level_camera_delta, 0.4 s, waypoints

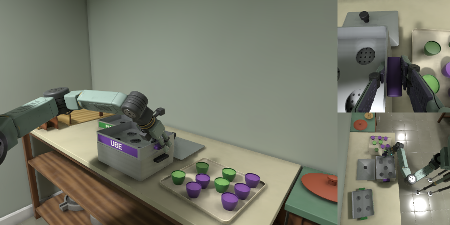R -14 363 832, 37 77 52, 78 4 -62, 28. Base. Camera 485, 1 27 96, 100 -2 0

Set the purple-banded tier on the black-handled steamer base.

R500500500500500500514 B500500500
